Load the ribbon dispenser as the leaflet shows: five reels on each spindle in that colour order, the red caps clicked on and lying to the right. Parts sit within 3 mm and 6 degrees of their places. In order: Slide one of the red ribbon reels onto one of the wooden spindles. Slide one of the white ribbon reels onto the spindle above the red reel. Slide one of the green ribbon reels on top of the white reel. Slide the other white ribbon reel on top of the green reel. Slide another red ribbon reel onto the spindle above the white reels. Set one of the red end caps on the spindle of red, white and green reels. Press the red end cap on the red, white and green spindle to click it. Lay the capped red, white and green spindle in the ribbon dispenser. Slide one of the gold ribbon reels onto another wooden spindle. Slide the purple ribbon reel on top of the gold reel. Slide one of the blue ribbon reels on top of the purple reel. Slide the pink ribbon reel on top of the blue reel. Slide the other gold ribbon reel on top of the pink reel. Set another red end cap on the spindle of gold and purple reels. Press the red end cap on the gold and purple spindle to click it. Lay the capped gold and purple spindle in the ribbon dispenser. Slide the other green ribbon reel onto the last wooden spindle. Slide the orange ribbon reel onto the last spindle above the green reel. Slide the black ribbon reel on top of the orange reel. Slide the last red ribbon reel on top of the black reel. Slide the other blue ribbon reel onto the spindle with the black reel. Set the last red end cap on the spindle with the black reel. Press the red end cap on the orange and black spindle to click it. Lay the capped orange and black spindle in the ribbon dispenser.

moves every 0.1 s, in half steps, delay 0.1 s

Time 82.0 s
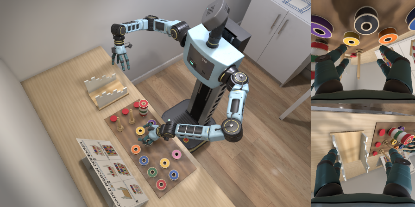C559 R454776487503587451563460434112t519434631i519566631m481566631r481434631e502755568 L496805383439577519469499405072t519544631i519456631m481456631r481544631e600733360

R502492342476480517500e444500426
R505486347481480520500e443484429
R510482356485478521500e445474430
R509478369488480524500e448462433
R508478381491480527500e454454438
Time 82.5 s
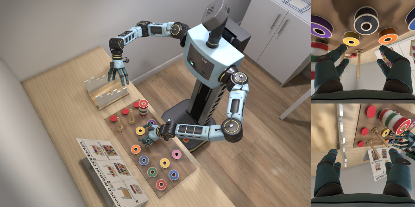C559 R453775458501581441575460448112t519434631i519566631m481566631r481434631e490755553 L496805383439577519469500405072t519544631i519456631m481456631r481544631e600733360

R506478396494482531500e460446445
R502478410497484532500e465442450
R496478426498488532500e471440454
R490480441500490531500e475436461
R485480454502492529500e481438468
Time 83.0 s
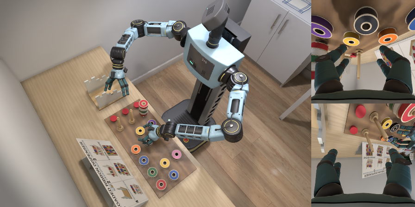C559 R453771435492578438589477460112t519434631i519566631m481566631r481434631e482744541 L496805383439577519469500405072t519544631i519456631m481456631r481544631e600733360

R482482466504494528500e486444471
R480482474503496526500e490446480 L502498501
R481484483502496522500e493456481
R481486491503498518500e495462489
R486488496502498514500e497474490
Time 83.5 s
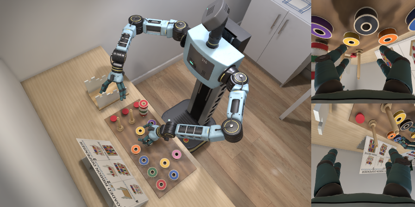C559 R449768428481577439593495463112t519434631i519566631m481566631r481434631e479733536 L496805383439577519469500405072t519544631i519456631m481456631r481544631e600733360

R491492498503500510500e498482492
R496494499e498492494
Re498496494
hold
hold
hold
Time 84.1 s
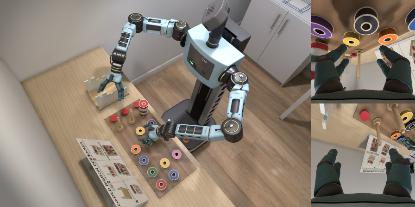C559 R447766428477577440593500463112t519434631i519566631m481566631r481434631e478729535 L496805383439577519469500405072t519544631i519456631m481456631r481544631e600733360

hold
hold
R504498501
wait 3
R501524496t500508500i500492500m500492500r500508500
R499554488t500512500i500488500m500488500r500512500
R497584480t500511500
R495598476498500501500t500511499i500489499m500489499r500511499
R497590480t500511500i500489500m500489500r500511500
